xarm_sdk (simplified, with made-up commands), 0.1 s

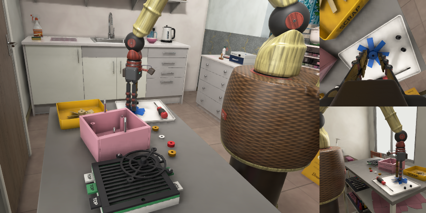R 588 -123 45, 0 1 -100, -22 -98 -1, 37. Camera 510 848 434, -4 -93 -37, -100 2 7
arm.set_servo_cartesian([587.7, -123.2, 45.3, -179.6, 0.1, -12.6])
arm.set_gripper_position(241)

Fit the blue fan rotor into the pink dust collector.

arm.set_servo_cartesian([588.4, -123.7, 40.6, -179.6, 0.0, -12.6])
